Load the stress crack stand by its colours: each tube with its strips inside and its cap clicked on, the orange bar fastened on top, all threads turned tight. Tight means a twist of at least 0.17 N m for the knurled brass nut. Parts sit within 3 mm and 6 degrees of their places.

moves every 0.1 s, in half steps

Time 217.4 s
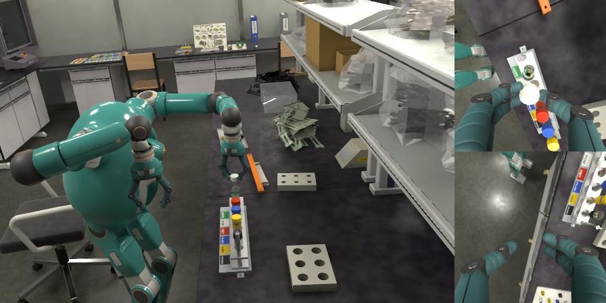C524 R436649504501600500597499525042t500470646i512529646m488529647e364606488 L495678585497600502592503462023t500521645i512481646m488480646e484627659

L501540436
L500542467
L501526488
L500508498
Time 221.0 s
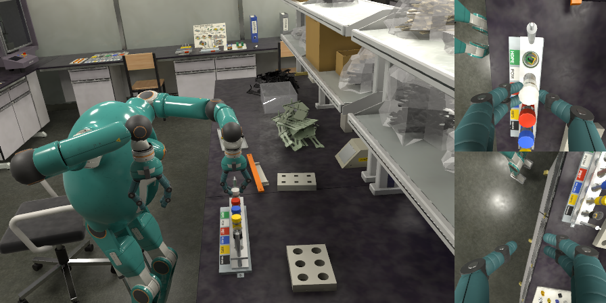C524 R436649504501600500597499525042t500470646i512529646m488529647e364606488 L495687578498600503600502500021t500519644i512481646m488481646e480631649

L500514500
L500512500
L500508502
hold
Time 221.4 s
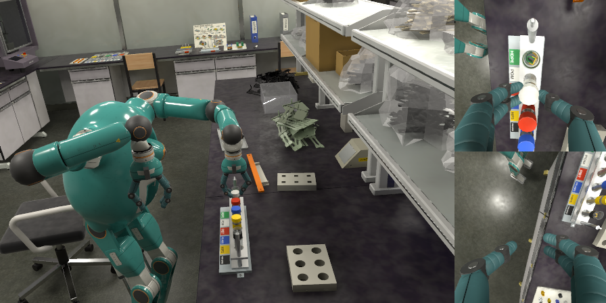C524 R436649504501600500597499525042t500470646i512529646m488529647e364606488 L495689578498600503600502500021t500519644i512481646m488481646e480632649

hold
L500494500499500498500
L498490500497500495500
L494484501496500491500
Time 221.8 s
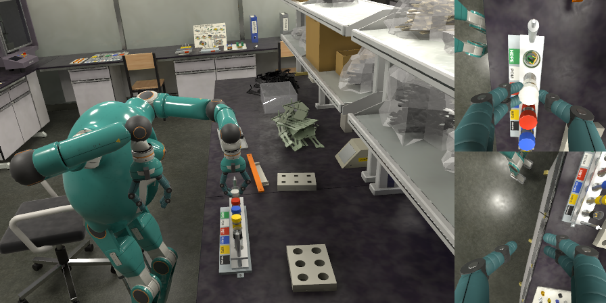C524 R436649504501600500597499525042t500470646i512529646m488529647e364606488 L495688578500600501600500500021t500519644i512481646m488481646e481632650

L485484503497500485500
L479490503497500479500
L479498501497500479500
L502502499502500500500
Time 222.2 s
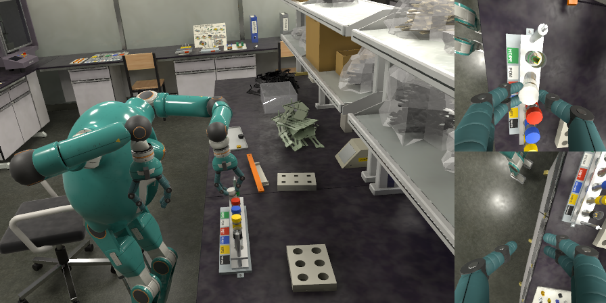C524 R436649504501600500597499525042t500470646i512529646m488529647e364606488 L491686579513599499599487500021t500519644i512481646m488481646e482630653

L525502498505500524500
L523504497503500523500
L513508499501500513500
L504510499
